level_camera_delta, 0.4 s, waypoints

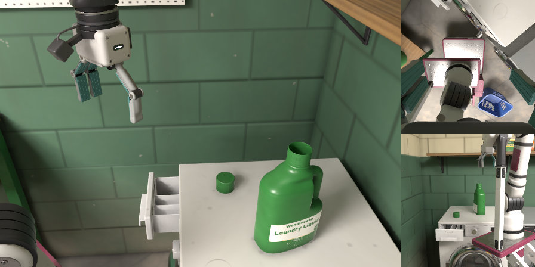R -156 295 543, 0 100 0, 75 0 -66, 120. Camera 1574, 0 54 84, 100 0 0

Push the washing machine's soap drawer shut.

R496516509500496498480
